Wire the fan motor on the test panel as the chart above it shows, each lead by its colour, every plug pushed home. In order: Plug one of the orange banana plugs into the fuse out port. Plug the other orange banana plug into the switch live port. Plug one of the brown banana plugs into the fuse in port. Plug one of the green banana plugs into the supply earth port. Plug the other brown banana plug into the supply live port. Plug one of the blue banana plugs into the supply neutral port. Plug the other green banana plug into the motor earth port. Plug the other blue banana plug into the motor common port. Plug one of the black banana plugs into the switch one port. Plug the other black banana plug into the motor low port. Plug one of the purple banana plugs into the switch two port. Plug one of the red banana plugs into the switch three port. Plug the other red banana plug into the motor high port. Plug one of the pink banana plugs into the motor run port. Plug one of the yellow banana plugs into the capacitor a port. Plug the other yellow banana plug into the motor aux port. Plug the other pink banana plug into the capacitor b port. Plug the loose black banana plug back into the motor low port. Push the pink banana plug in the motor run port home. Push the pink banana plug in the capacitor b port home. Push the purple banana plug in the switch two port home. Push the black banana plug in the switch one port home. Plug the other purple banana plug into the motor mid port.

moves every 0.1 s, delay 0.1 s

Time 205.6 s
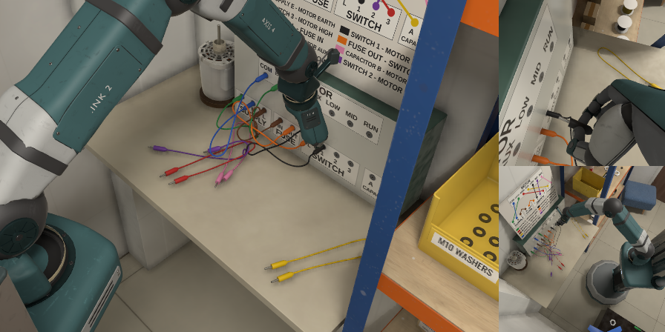C544 R537685475494570571537568436000t519536606i519556608m507545563e477572406

R512502510
R506501505
Rt501515492i503486491m500501499
Rt500511494i502489494
Rt500508496i502491496
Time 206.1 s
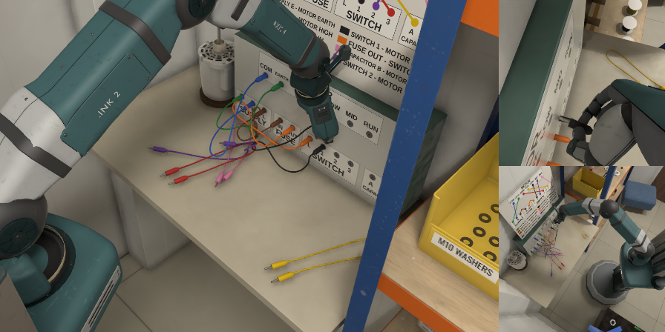C544 R539685477495570571537568436000t519535606i519556608m507545562e479575407

hold
Ri500491495
hold
R500500501
R500501502498498501500
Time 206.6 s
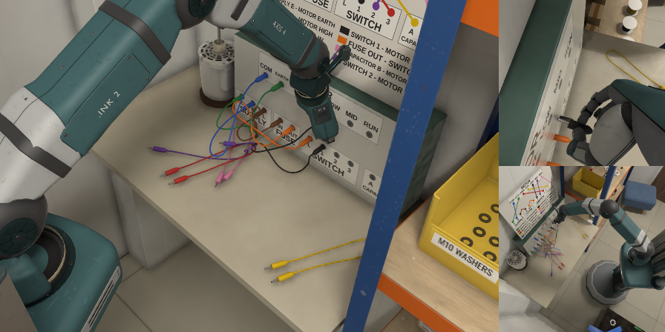C544 R539685477494570571537568436001t518535607i520556608m507546562e479575407

R501502503497497502500
R502501504
R503500504499499501500
R503500503
R503500503
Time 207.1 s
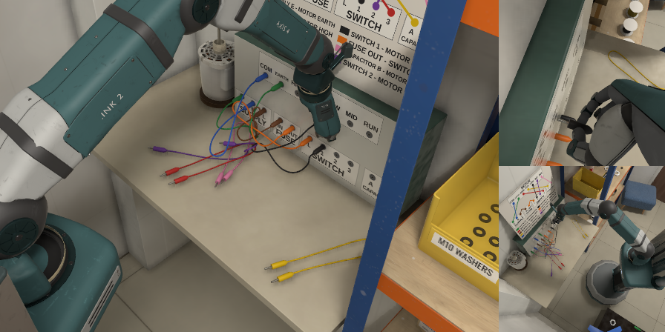C544 R540686478491572569537566435001t518535607i520556608m507546562e480578408

R505497502
R505496501t501510495m500500501
Rt502512494i501489494
Rt503514492i501488492
Rt503515491i501486491
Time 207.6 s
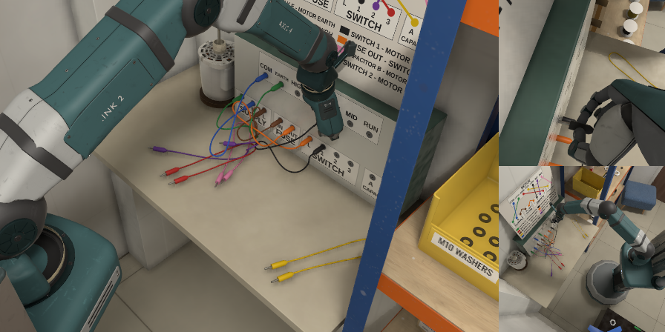C544 R541685478491572568537566435001t517535606i521556608m507546563e481579408

R502498502t504517490i501484489
R501498501t504519488i502482488
R497499497501500499500t505519488
R494499494i503483488
R494499494t503517490i503485490
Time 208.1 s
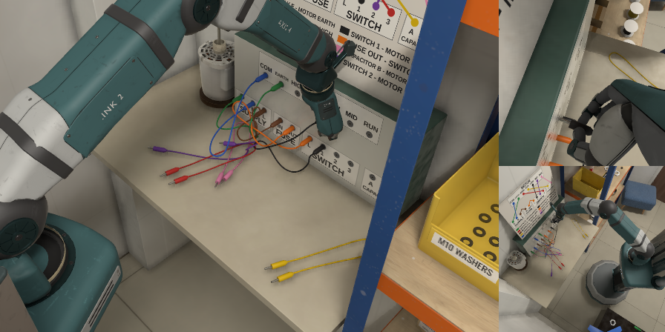C544 R540685477492572569538567436000t519535606i519555608m507546563e480576407

Rt502513494i502489493m500500499
Rt501509496i501492495
hold
hold
R500501500501496498500
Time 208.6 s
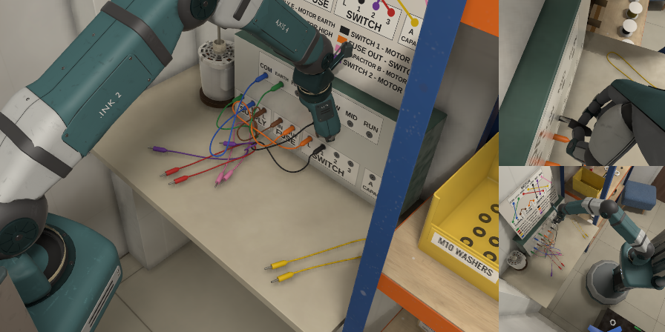C544 R539685477492572569539566436000t519535606i519556608m507546562e479576407

R501503501501492496500
R501504501502490494500
R501503501502491494500
R502502502
R503501503500498499500
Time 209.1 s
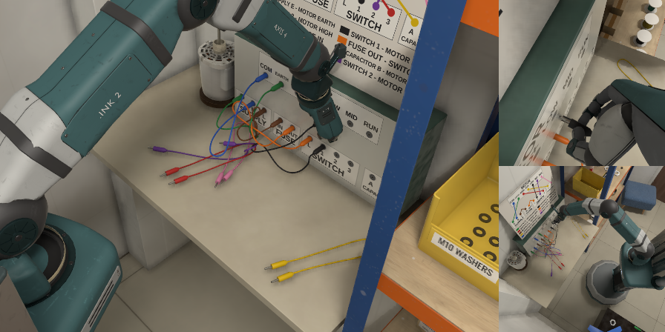C544 R540686477488571570552564444000t519535606i519556608m507546562e480576407

R503500503
R503499503
R504497502
R504496502
R504497502t501510495i502490494m500500501
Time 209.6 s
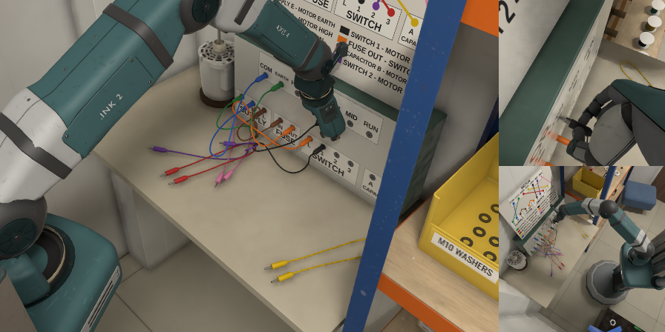C544 R541685478487571569552564443000t518536606i518556608m507546562e480577407

Rt502512493i503487492
Rt503514492i503486490
Rt503516491i504484489
Rt503517490i504483488
R501499501t503518489i504482487
R498499498
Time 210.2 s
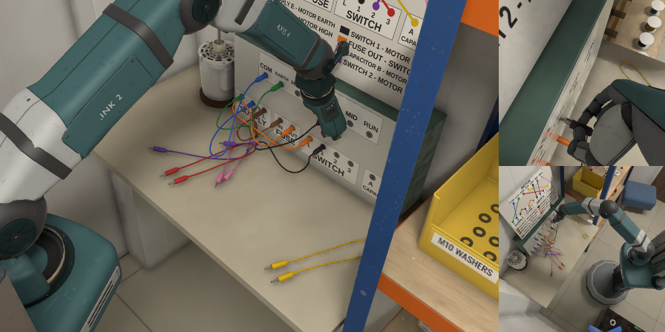C544 R541685478488571569552564444000t518536606i519556608m507546563e480577407

R495500495
R494500494t503518490
R495499495t502514493i503486491m500500499
Rt502509495i502489493
Rt502508496i502491494
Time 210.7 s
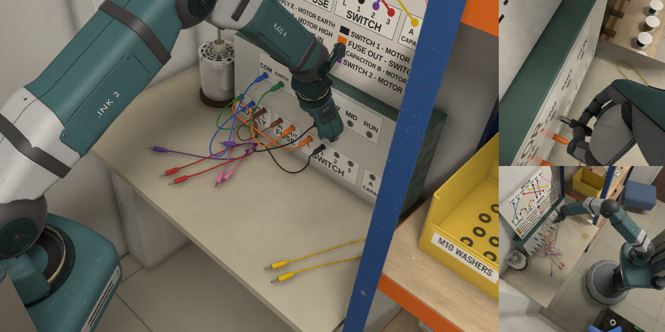C544 R539685476488571570552564444000t519536606i519556608m507546562e479574406

hold
R499500500t501508496
R500500501
R503499504500498499500
R505499506500496498500
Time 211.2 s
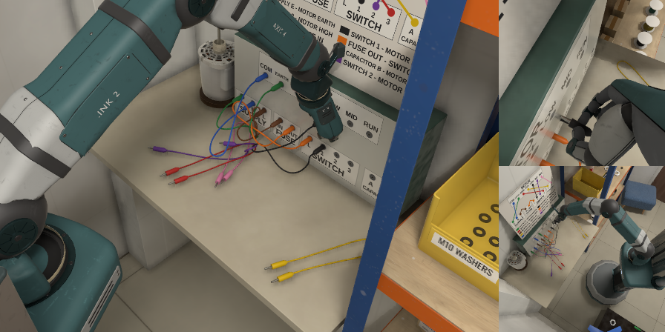C544 R539685477487571569553564444000t519535606i519556608m507546562e479575406

R504500505
hold
hold
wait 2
R501500501
hold
